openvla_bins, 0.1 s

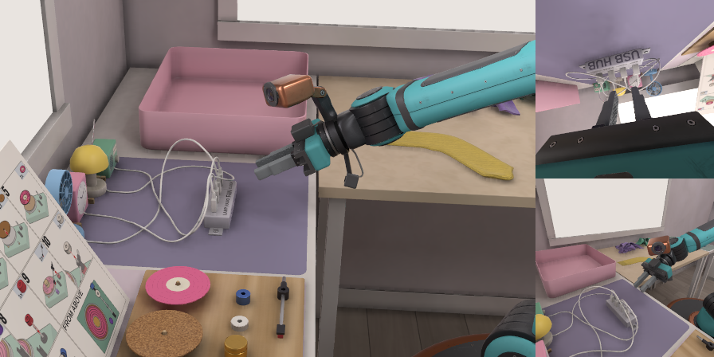R -8 -18 1373, -88 39 26, -6 46 -88, 25. Base. Camera 727, 2 -88 -47

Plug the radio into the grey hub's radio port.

131 125 126 128 128 128 57 128 128 128
